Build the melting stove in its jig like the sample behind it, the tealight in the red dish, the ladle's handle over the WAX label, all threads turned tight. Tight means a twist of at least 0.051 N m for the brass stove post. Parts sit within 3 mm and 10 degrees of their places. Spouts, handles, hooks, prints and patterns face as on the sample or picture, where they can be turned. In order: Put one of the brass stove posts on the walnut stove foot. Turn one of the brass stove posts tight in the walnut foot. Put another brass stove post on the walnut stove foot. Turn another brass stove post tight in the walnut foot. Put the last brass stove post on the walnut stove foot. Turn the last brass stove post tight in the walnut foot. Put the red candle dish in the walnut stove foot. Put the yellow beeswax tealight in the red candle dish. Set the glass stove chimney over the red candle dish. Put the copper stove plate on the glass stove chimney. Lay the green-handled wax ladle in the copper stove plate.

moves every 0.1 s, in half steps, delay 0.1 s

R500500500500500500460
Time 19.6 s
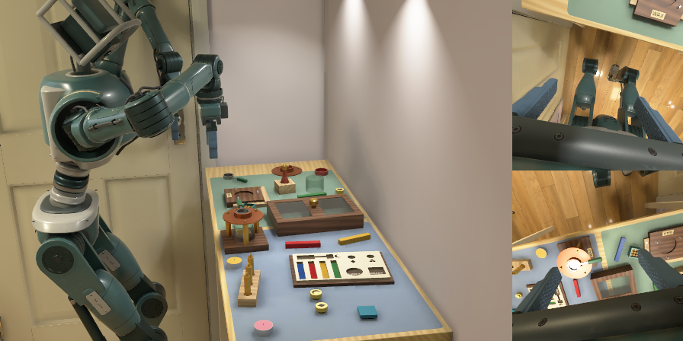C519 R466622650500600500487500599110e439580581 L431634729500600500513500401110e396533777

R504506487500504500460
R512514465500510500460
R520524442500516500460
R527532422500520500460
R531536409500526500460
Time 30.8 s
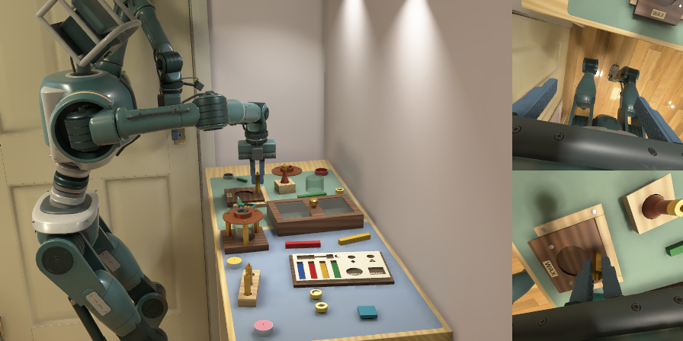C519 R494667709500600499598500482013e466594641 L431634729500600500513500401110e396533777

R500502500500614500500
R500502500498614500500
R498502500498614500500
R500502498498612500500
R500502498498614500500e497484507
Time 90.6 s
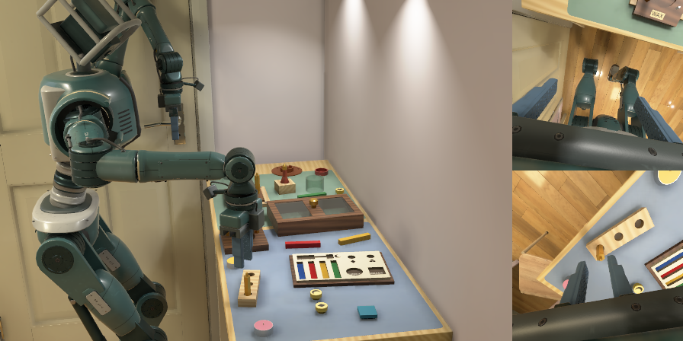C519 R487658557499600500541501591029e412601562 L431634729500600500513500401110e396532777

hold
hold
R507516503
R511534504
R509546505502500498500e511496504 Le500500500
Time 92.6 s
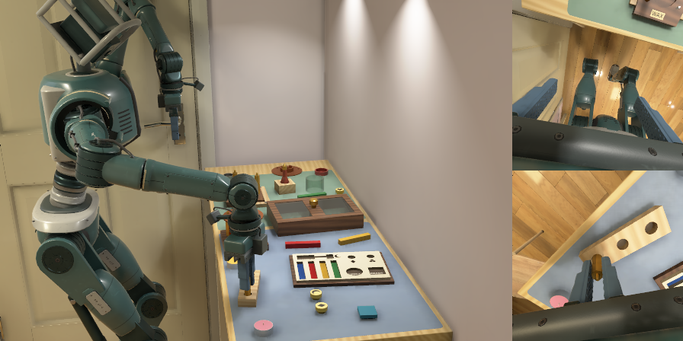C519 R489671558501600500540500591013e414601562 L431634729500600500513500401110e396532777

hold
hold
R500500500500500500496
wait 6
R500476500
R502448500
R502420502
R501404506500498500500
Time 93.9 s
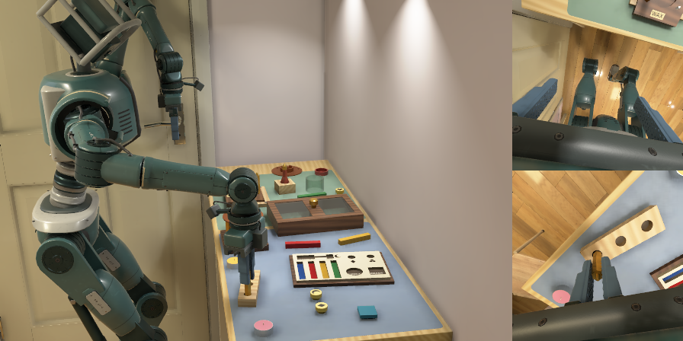C519 R489663558501600500540500592013e413600562 L431634729500600500513500401110e396532777

R497404531500486500500
R495418562498472502500
R494450592498466502500
R493482613500464500500
R491498621502464500500
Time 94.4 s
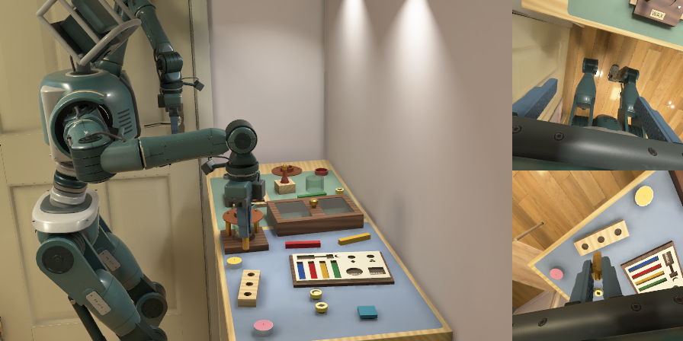C519 R488643573500600499521501598013e413598562 L431634729500600500513500401110e396532777

R491500621502464502500
R491502621502464502500e531484513
R491502621502462500500e540480517
R489500622500462500500e547480522
R489500622500464502500e556476531
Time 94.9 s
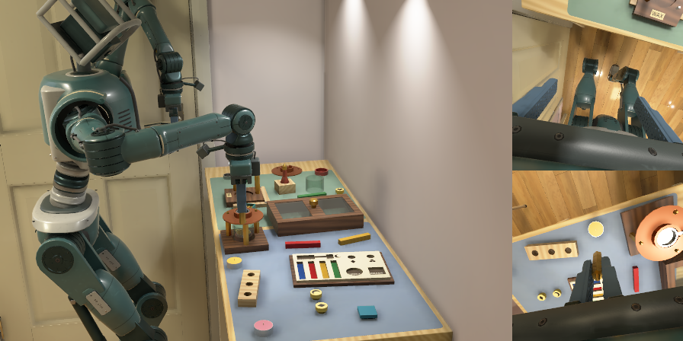C519 R485643606501600499486501599013e423594566 L431634729500600500513500401110e397532777

R491500621502464502500
R493498619502464500500
R491500619500464500500
R491500619500464500500
R491500619502464502500e569480569
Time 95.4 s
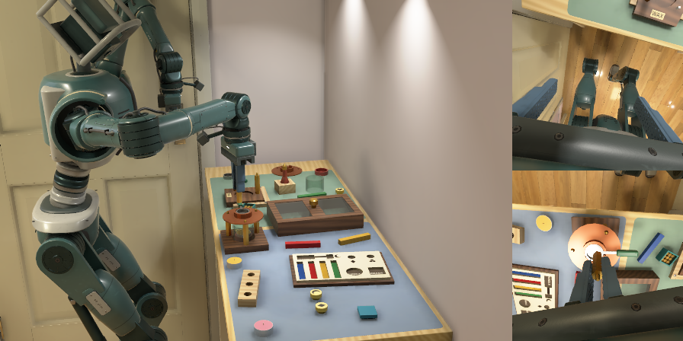C519 R483643639500600499454501589013e441588580 L431634729500600500512500401110e396533777

R493498619502464500500e566480578
R493500619500464500500e564482584
R491500619500464500500e559488591
R493498619502464500500e552490597
R493500619502464500500e546496600
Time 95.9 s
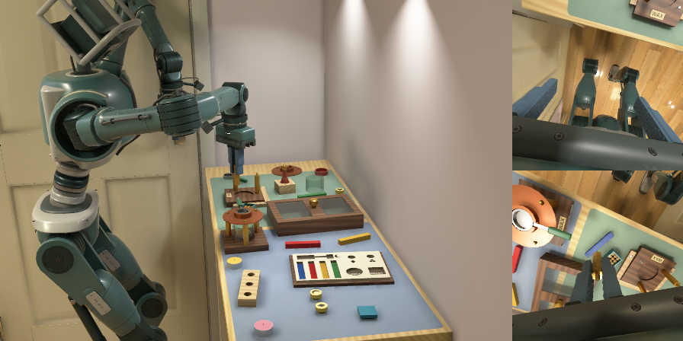C519 R480643675500600499424501565013e457584603 L431634729500600500513500401110e396533777

R492512613502466500500e538502599
R493528599502468500500
R496550568500474500500
R498564535500482500500
R498566513
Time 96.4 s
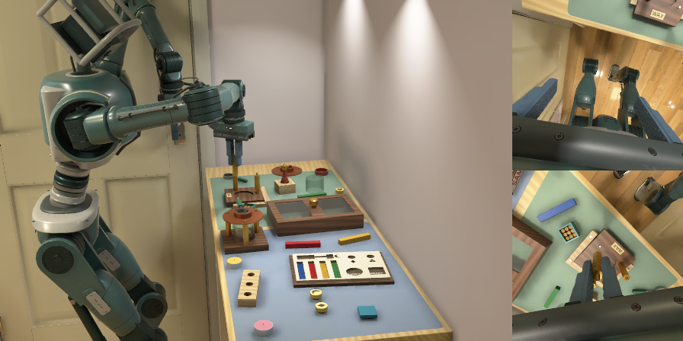C519 R478651697500600498410501544013e465589624 L431634729500600500513500401110e396533777

R500556502
R500540498
R500526498
R500514498
hold
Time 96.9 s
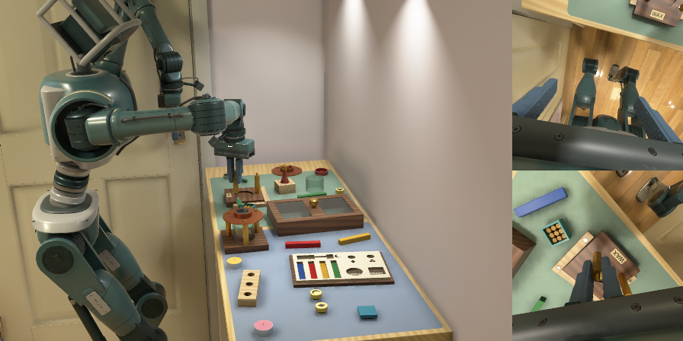C519 R478664698500600499410501543013e466594625 L431634729500600500513500401110e396533777

hold
hold
R504500501502490500500
R506502501502482500500
R504506499500484500500
R502506500500490500500
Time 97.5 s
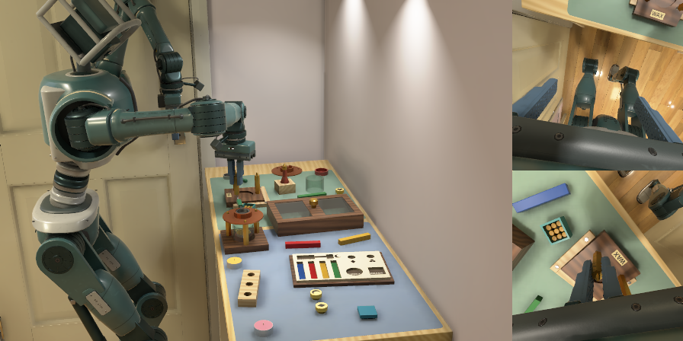C519 R479664698500600500406501534013e466595625 L431634729500600500513500401110e396533777

R500504500500494500500
hold
hold
R500504500
R500508500
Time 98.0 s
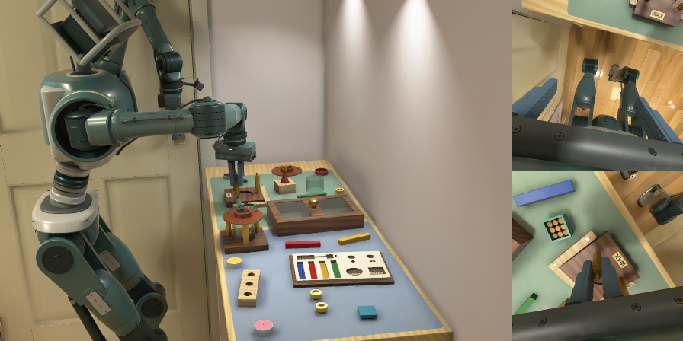C519 R479665698500600500405501532013e466595625 L431634729500600500513500401110e396533777

R500512500
R500510500
R500506500
hold
hold
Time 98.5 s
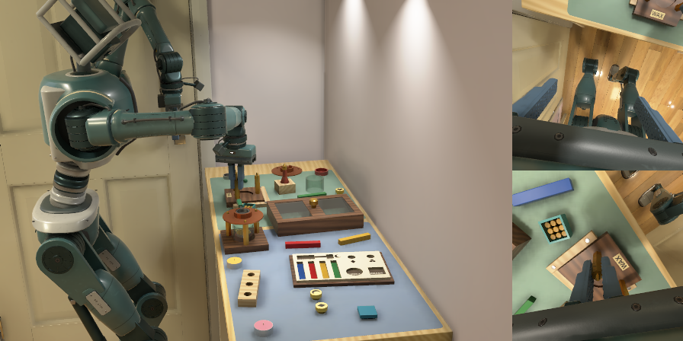C519 R479667698501600500405501532013e466596625 L431634729500600500513500401110e396533777

R500502500498548500500e500494502
R500502500498596500500 Le500500500
R500502500500612500500e500494502
R500502500500614500500 Le498504502
R500502500500614500500e499490506
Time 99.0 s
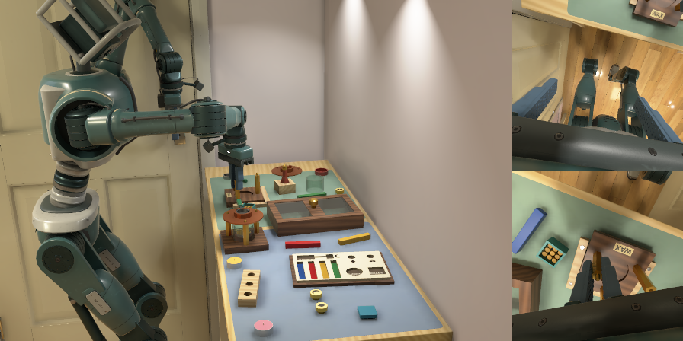C519 R479667698501600499464501593013e466595625 L431634729500600500513500401110e397532777

R500502502500614500500 Le496504503
R500502502500614500500
R500502502500614502500
R500502502500614502500
R500502502500614500500
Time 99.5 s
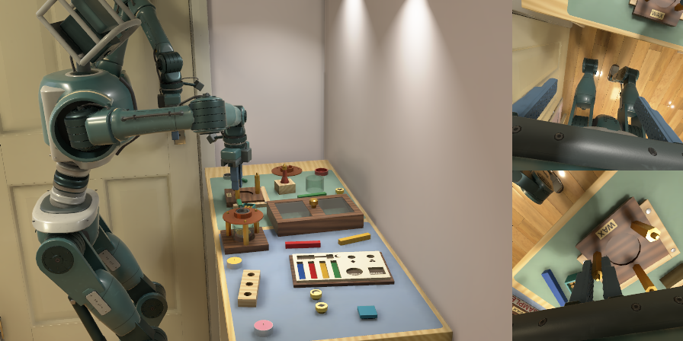C519 R479667698501600499564500577013e466593626 L431634729500600500513500401110e396533777

R500502502500614500500
R500502502500614500500
R500502502500614500500e499488506
R502502502500616500500
R502502502500614500500
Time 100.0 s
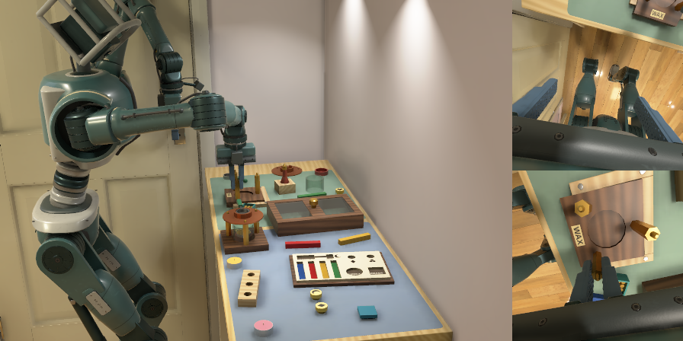C519 R479667698501600499600499492013e466591627 L431634729500600500512500401110e396533777

R502502502500614500500
R502502500500614500500
R502502500500614500500
R502502500500614500500e499488504
R502502500500614500500
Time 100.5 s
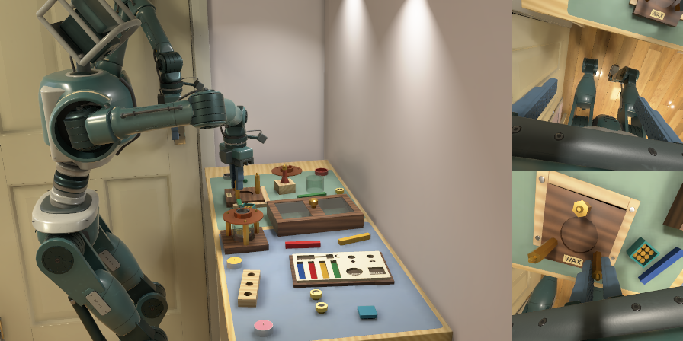C519 R479667698501600499541499409013e465589628 L431634729500600500513500401110e396533777

R502502500500614500500
R500502500500616500500
R500502500500616500500
R500502498500614500500e497482507
R500502498500614500500
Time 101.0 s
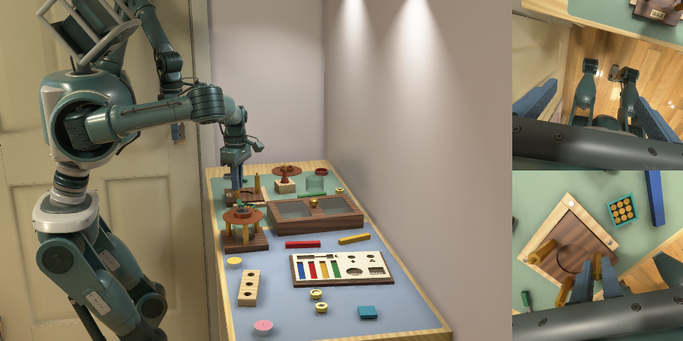C519 R479667698501600500440500420013e465586628 L431634729500600500513500401110e396532777

R500502498498606500500
R500502500498566500500
R500502500500524500500
hold
hold
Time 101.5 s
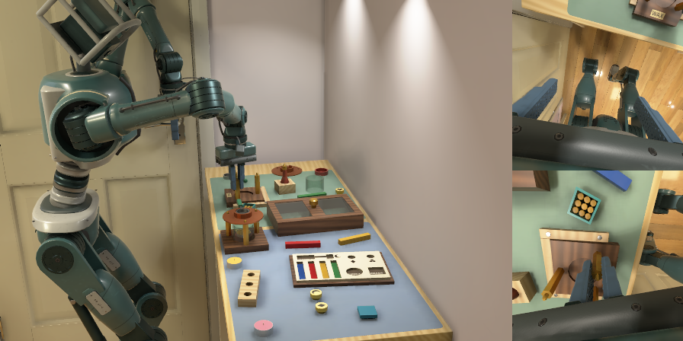C519 R479667698501600499408501460013e465584629 L431634729500600500513500401110e396532777

R500500500500500500500
hold
hold
hold
R500500500500500500510
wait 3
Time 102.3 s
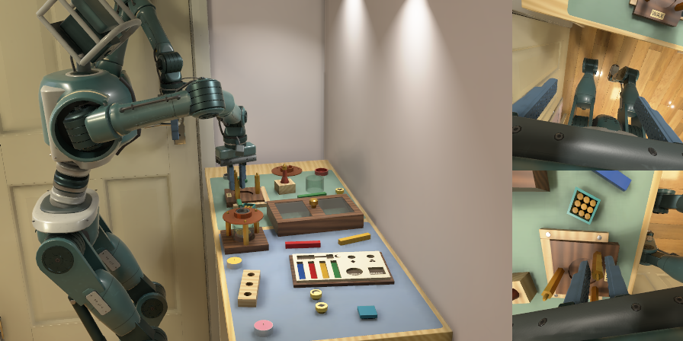C519 R479667698501600499408501460023e465584629 L431634729500600500513500401110e396532777

R500500500500496500500
R500502500500460500500
R500502500500414500500
R502502500500390500500
R502502500500384500500
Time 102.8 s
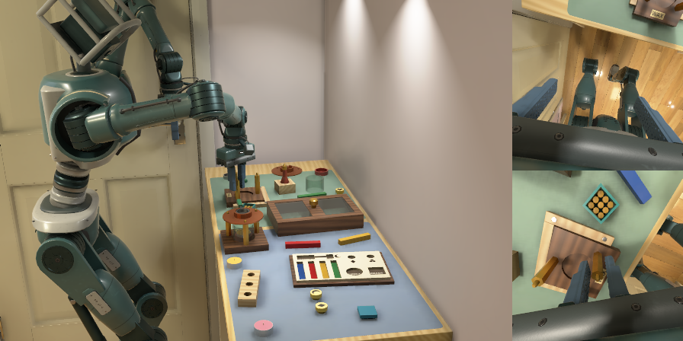C519 R479667698501600499441500419023e465586628 L431634729500600500513500401110e396532777

R500500502500382500500
R500500502500384502500
R500500500500384500500e501510496
R500500500502384500500
R500500502500382502500
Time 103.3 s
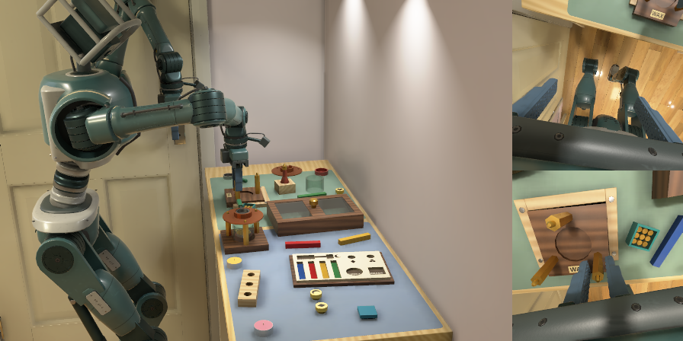C519 R479667698500600499544499410023e466590627 L431634729500600500513500401110e396532777

R500500502500382500500e500504502
R498500500500384500500
R498500500500382500500
R500500500502382502500
R500500500502384502500
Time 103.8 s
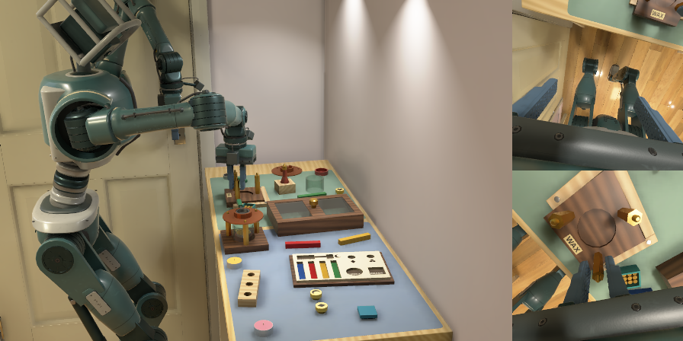C519 R479667698500600499600500499023e466592627 L431634729500600500512500401110e396533777

R500500500500384500500
R500500500500382500500e500500502
R500500500500382500500
R500500500500384500500
R500500500500384502500
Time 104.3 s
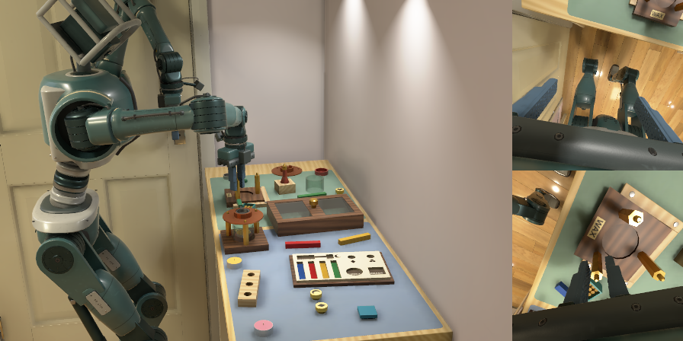C519 R479667698501600498547501588023e466594627 L431634729500600500513500401110e396533777

R500500500500384502500
R500500500502382500500
R500500500502382500500
R502500498500382500500e500500500
R502500498500386500495
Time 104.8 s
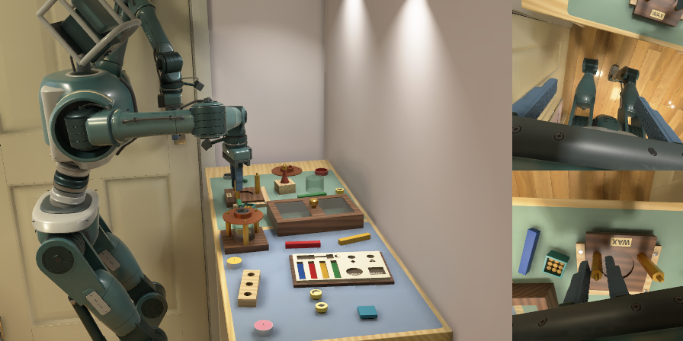C519 R479667698501600499444501583023e466596626 L431634729500600500513500401110e396533777

R500500500500422500500
R498500500500468500500
R500500500500494500495
R500500500
R500500500500502500496
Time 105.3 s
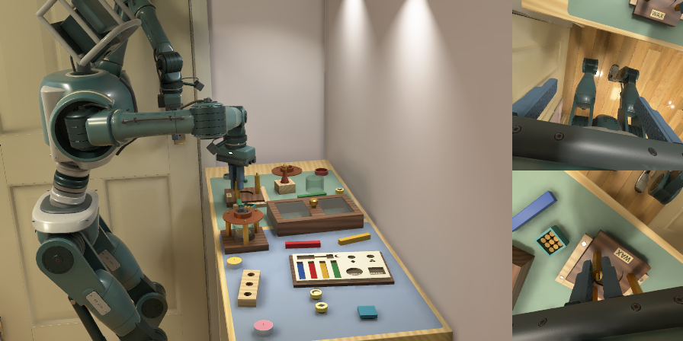C519 R479667698501600499418501558013e466596625 L431634729500600500513500401110e396533777

hold
hold
R500500500498502500500
R500500500498538500500
R500502500500586500500
R502502500500612500500
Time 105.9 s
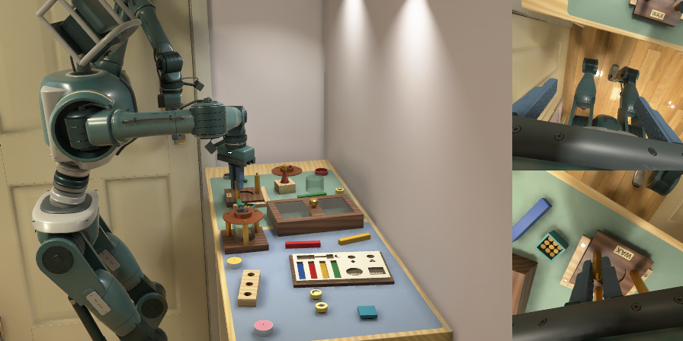C519 R479667698501600499449501586013e466596625 L431634729500600500513500401110e396533777

R502500500500616500500e500492502
R500502500500616500500
R500502502500616500500
R500502502500618500500e499490506
R500502502500618500500
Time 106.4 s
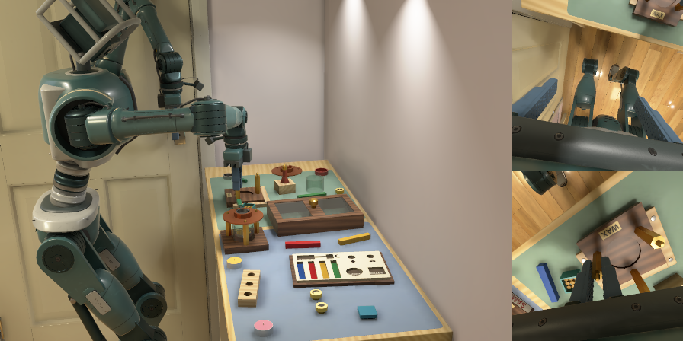C519 R480667698501600499543501590013e466594626 L431634729500600500513500401110e397532777

R500502500498616500500
R500502502498618500500
R500502502500616500500
R500502502500616500500
R500502502498616500500e499486508
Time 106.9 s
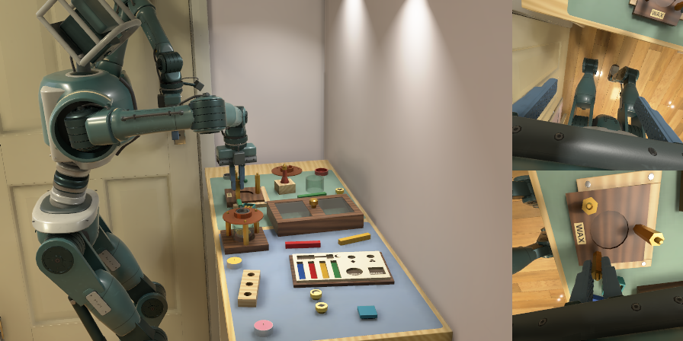C519 R480667698501600499600500503013e466593626 L431634729500600500513500401110e396533777

R500502502498618500500
R500502502498618500500
R500502500498618500500
R500502500498616500500
R500502500498616500500
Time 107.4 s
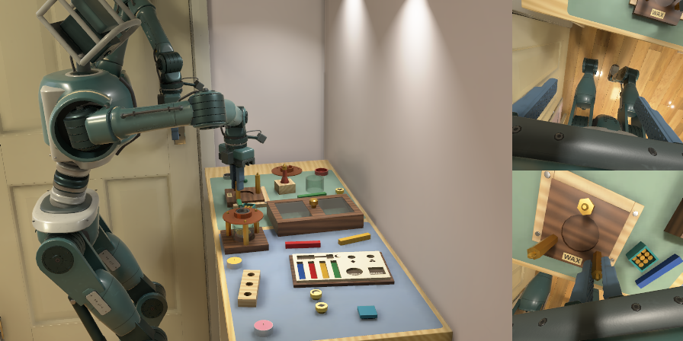C519 R480667698501600499549499413013e466590627 L431634729500600500513500401110e396532777

R500502500498618500500
R500502500498618500500e498484511
R500502500498616500500
R500502500498618500500
R500502500498618500500
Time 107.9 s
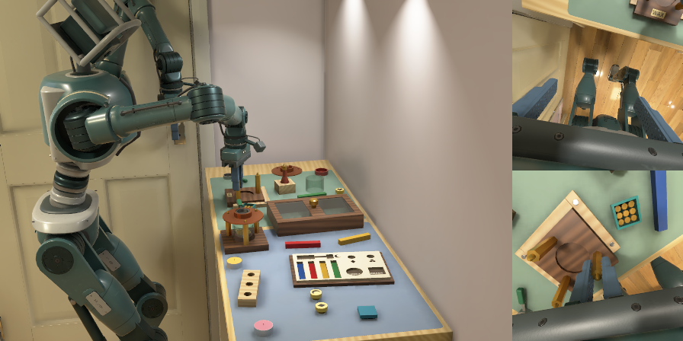C519 R480667698501600499436500423013e465587629 L431634729500600500512500401110e396533777

R500502500498614500500
R500502500498578500500
R500502500498532500500
hold
hold
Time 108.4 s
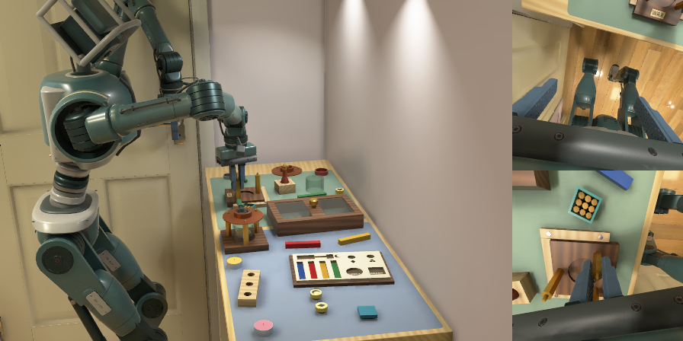C519 R480667698501600499408500460013e465585630 L431634729500600500513500401110e396533777

R500502500498498500510
hold
hold
hold
R498500500500482500500
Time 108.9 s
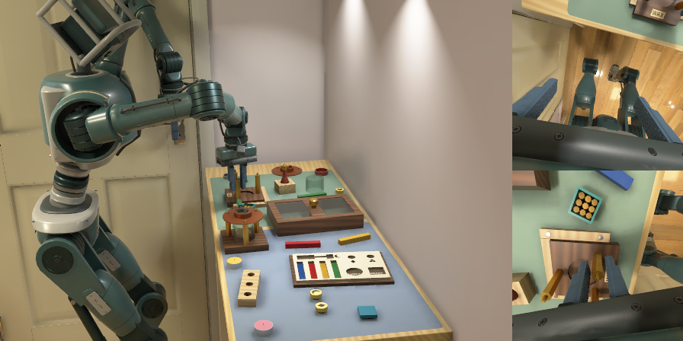C519 R480668698501600498409500459023e465585630 L431634729500600500513500401110e396533777

R500500500500438502500
R500500500500400502500
R500500498502384500500
R500500500502382500500e501506494
R500500500500384500500
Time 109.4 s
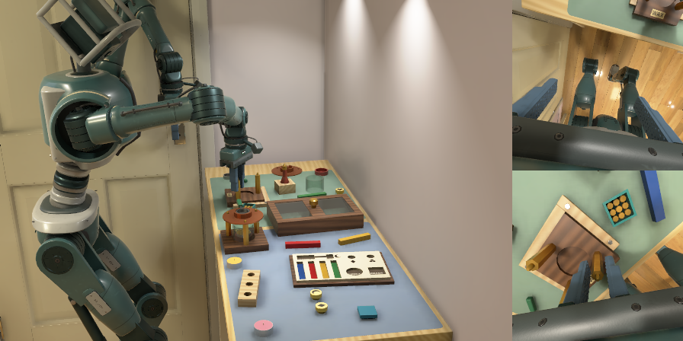C519 R480668698500600499471499404023e465588628 L431634729500600500513500401110e396533777

R500500500500384500500
R500500500500382502500
R500500500502384502500
R500500500502384502500
R500500500500382500500
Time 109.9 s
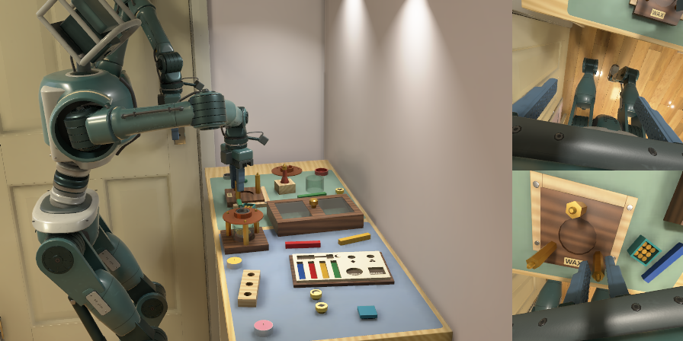C519 R480668698500600499571500429023e466591627 L431634729500600500513500401110e396533777

R502500500500382500500e500500502
R500500500502382500500
R500498500502384500500
R500500500500384502500
R500500500500384502500
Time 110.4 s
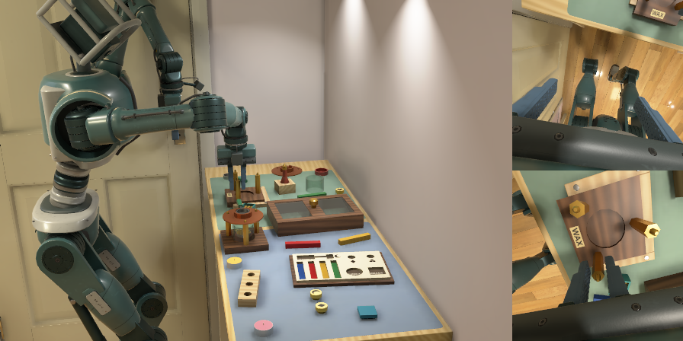C519 R480668698500600499595500530023e466593627 L431634729500600500513500401110e396532777

R500500500502382500500
R500500500502382500500
R500500500500384500500
R500500500500384500500e500500502
R500500500500382502500
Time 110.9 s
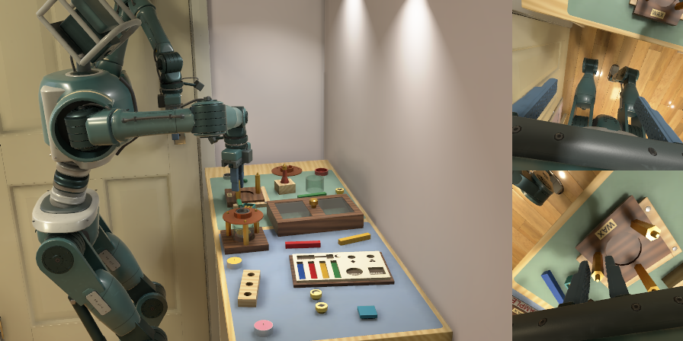C519 R480668698500600499506501600023e466595626 L431634729500600500513500401110e396532777

R500500500500382502500
R500500500502384500500
R500500500502384500500
R500500500500402500495
R502500500500446500500
